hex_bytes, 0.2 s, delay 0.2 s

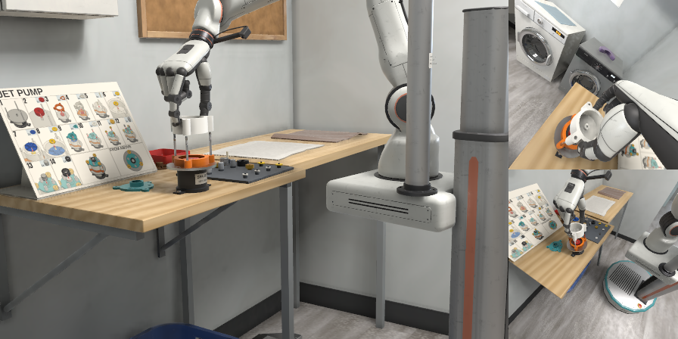R -163 138 1529, 0 100 -1, -57 -1 -82, 55, tips 22 14 177, 21 117 178, 9 64 89, -14 61 80, -31 59 72. Base. Camera 1174, 0 18 98, 100 2 0

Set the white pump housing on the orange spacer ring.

8037F88827FE80A808B51800800800800800800800800800800800800800800800800800800
